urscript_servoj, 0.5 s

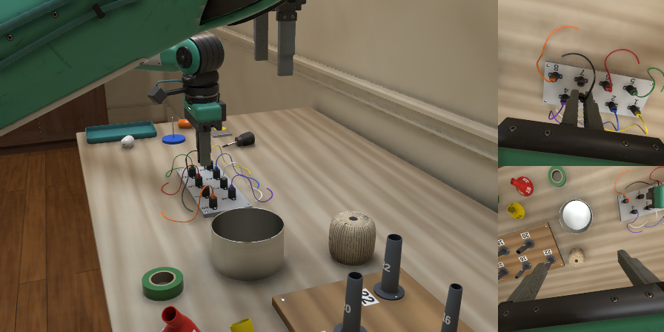R joints 115 6 -91 76 -67 98 -109, 574 68 331, 0 0 -100, 0 100 0, 110. L joints 78 62 -78 118 86 -94 60, 505 306 93, 0 0 -100, -10 100 0, 9. Torso joints 538. Camera 349 -671 473, 23 90 -37, 97 -25 -1
servoj([2.0011, 0.1090, -1.5838, 1.3245, -1.1637, 1.7052, -1.9016]) # right
rq_move(0) # right
servoj([1.3608, 1.0833, -1.3547, 2.0510, 1.4955, -1.6422, 1.0539]) # left
rq_move(234) # left
set_torso([0.538])

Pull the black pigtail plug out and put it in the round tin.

servoj([1.9971, 0.2300, -1.5777, 1.4295, -1.1713, 1.7146, -1.9148]) # right
servoj([1.4350, 1.0546, -1.3008, 2.0453, 1.5777, -1.7368, 1.0817]) # left
rq_move(255) # left
